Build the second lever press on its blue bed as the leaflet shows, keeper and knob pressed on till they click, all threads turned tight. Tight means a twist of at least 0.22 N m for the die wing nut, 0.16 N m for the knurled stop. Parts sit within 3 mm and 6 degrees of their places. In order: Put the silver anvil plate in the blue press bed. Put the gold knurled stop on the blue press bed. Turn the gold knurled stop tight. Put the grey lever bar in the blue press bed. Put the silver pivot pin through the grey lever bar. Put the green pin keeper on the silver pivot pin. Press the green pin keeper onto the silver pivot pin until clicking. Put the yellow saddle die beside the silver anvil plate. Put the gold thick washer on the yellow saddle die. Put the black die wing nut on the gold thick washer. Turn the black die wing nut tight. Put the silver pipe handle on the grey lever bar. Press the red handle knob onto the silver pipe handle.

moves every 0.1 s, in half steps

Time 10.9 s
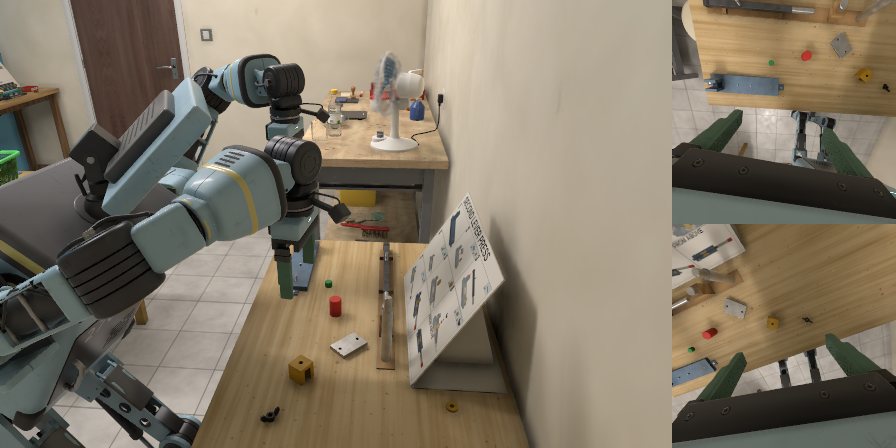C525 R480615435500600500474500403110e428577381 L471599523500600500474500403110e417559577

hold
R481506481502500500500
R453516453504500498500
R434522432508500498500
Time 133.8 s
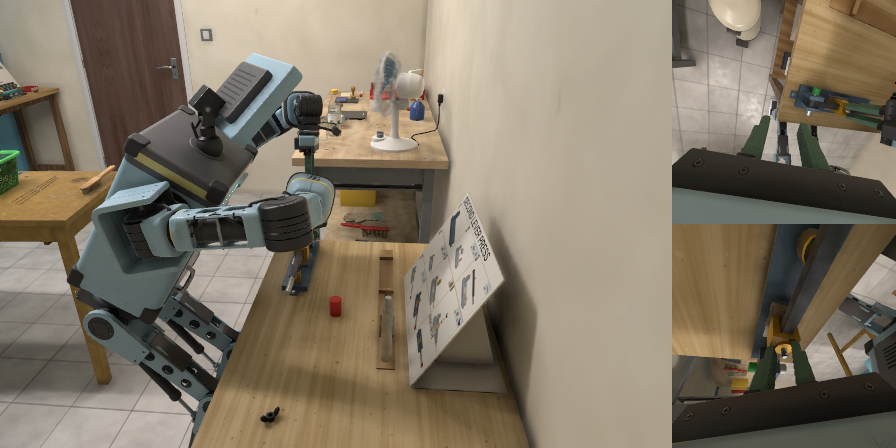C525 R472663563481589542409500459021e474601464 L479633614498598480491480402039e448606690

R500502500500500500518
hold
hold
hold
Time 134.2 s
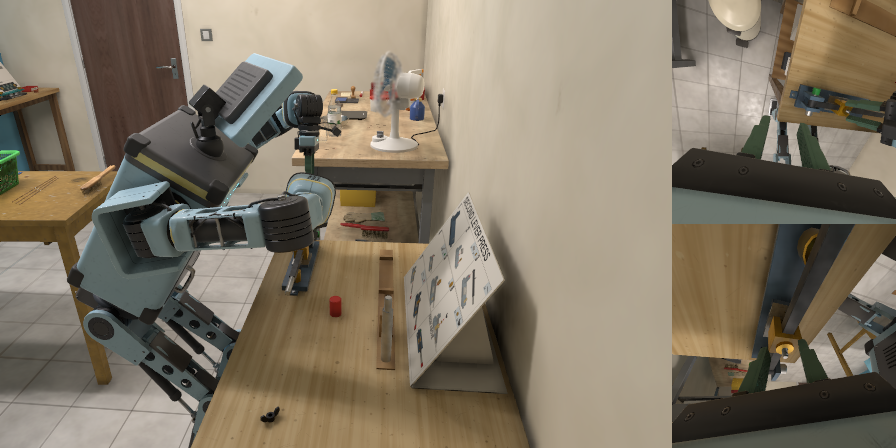C525 R472663563482589542409500459039e474601464 L479633614498598480491480402039e448606690

R500496496498500500494
R506472482
R511446464498504502500
R508450430494512504500
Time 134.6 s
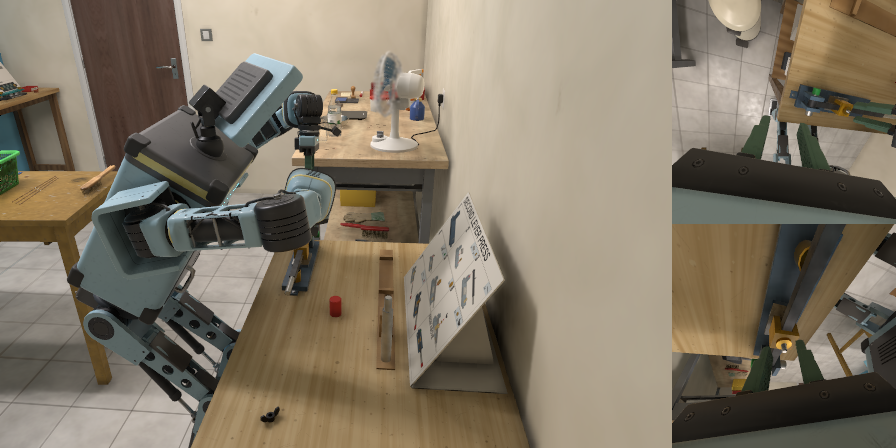C525 R473658559481589541408499460033e472599460 L479633614498598480491480402039e448606690

R499472400488520504500
R497490386486524504500e444482416
R495498384486524506500e438486418
R493500382484524506500e432494416
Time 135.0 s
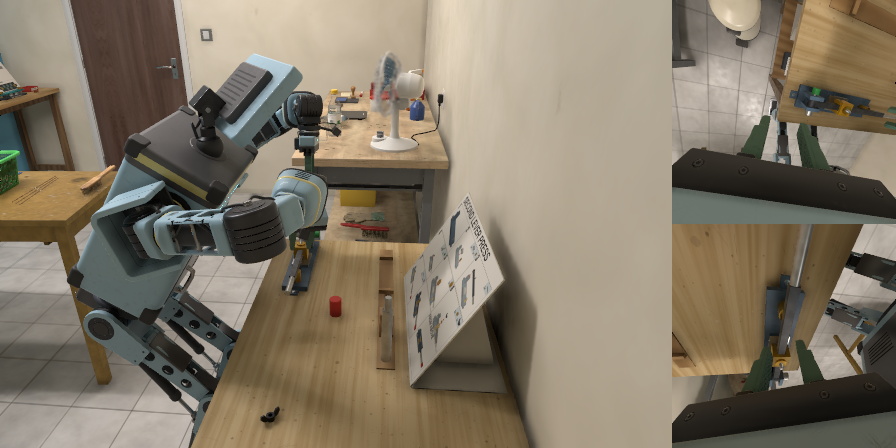C525 R473654536484592535403493476033e460596442 L479633614498598480491480402039e448606690

R493502382484524504500e428500422
R493506382484526504500e424506426
R493506382486526504500e418512428
R493508382486526502500e416518436
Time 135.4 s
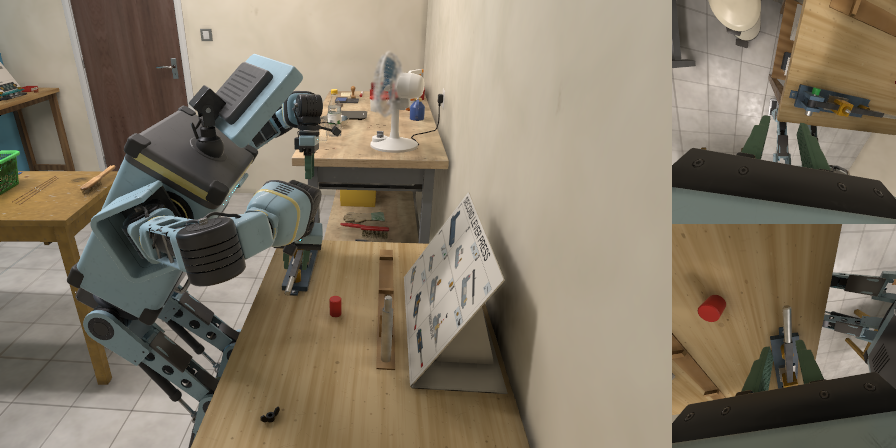C525 R472654511488595528401489495033e444597426 L479633614498598480491480402039e448606690

R491510382484526502500e416520444
R491510382484526502500e417524452
R493512382486526502500
R493514384486524502500
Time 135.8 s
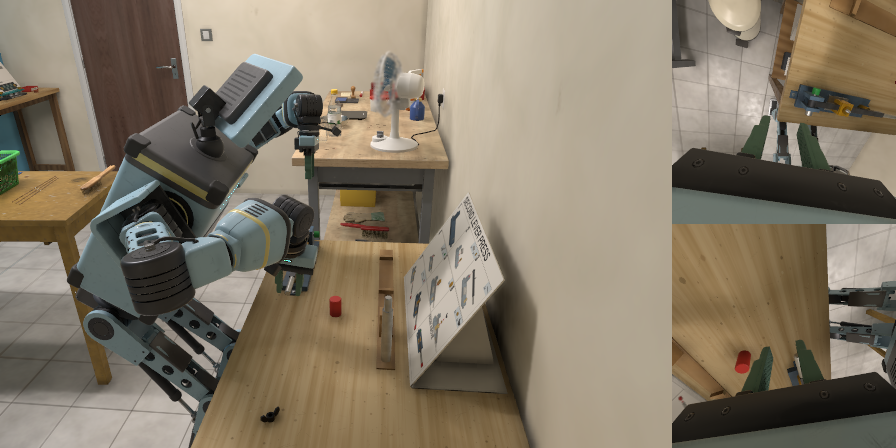C525 R470657486491597521402488516033e425603415 L479633614498598480491480402039e448606690

R493514382486526502500
R493514384486526500500
R491514382486526498500
R491516382486526498500
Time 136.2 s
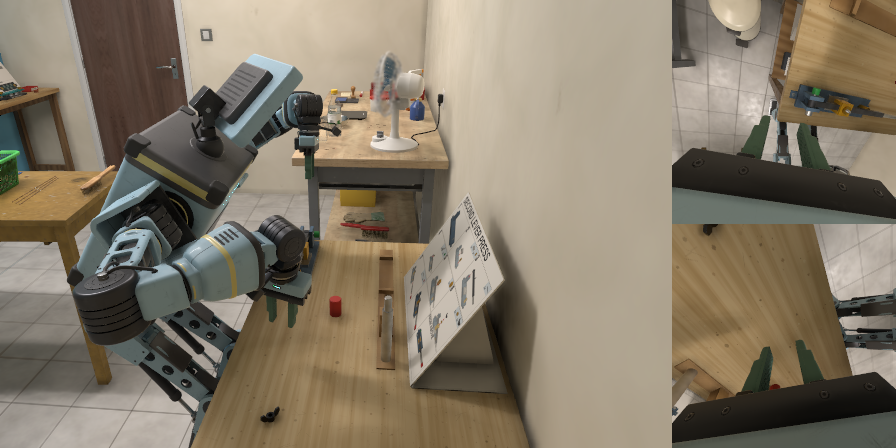C525 R468659461494599514407490535033e408611409 L479633614498598480491480402039e448606690

R493518382488526498500
R493522382488526498500
R491524384486526498500
R491528386486528498500
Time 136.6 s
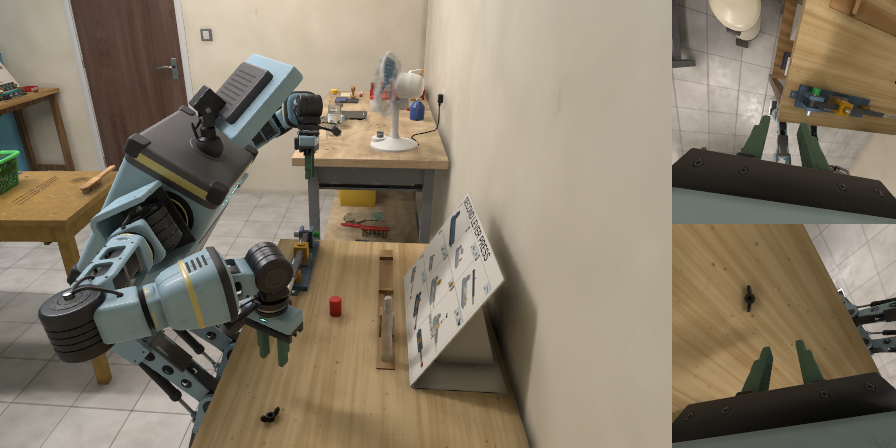C525 R467664436498600506415495553033e395618408 L479633614498598480491480402039e448606690

R493532394488526496500
R494540424492518498500
R497544458494510498500
R500530484
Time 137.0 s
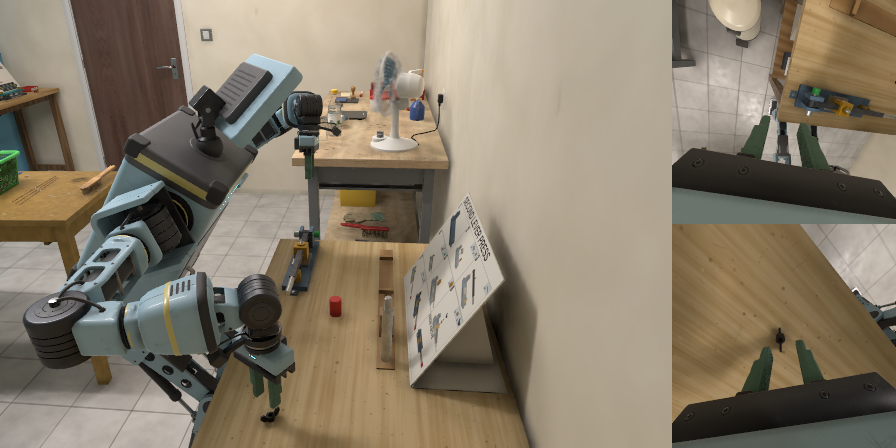C525 R465670421499600501423499564033e389621409 L479633614498598480491480402039e448606690

hold
R502500498
hold
R502502500
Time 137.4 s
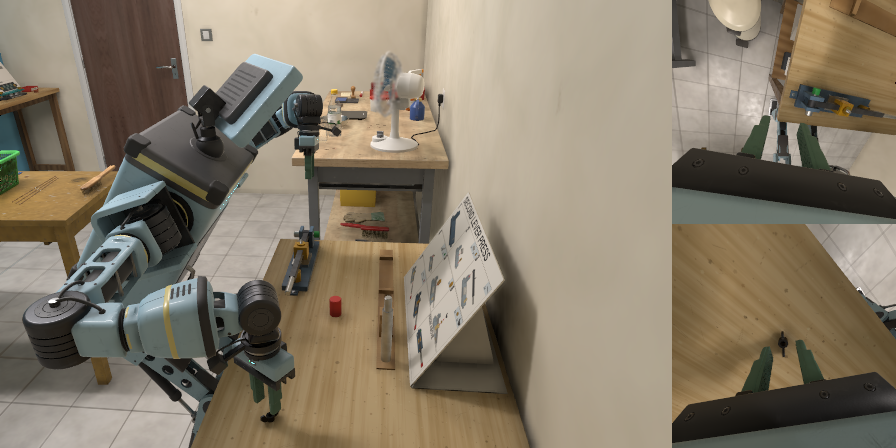C525 R465673419500600500424500565033e389621409 L479633614498598480491480402039e448606690

R504518502500502500500
R506536502
R504542500
R502536500
